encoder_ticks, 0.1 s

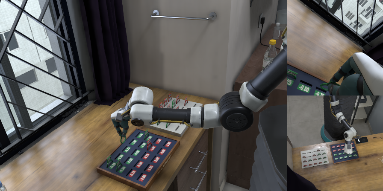R joints 26 5 65 -17 -56 34, 593 -331 869, 5 -3 -100, 87 -49 6, 0, tips 15 38 124, 17 51 126, 6 43 66, -10 41 59, -22 40 54. Torso joints 447. Base. Camera 315 503 1531, 18 -85 -50, -98 -15 -9
2347,2108,2790,1859,1409,2430,0,15,38,124,17,51,126,6,43,66,-10,41,59,-22,40,54,447,0,0,2048

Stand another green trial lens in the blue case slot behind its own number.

2391,2071,2672,1795,1475,2481,0,15,44,123,17,45,124,6,43,66,-10,41,59,-21,40,54,447,0,0,2048
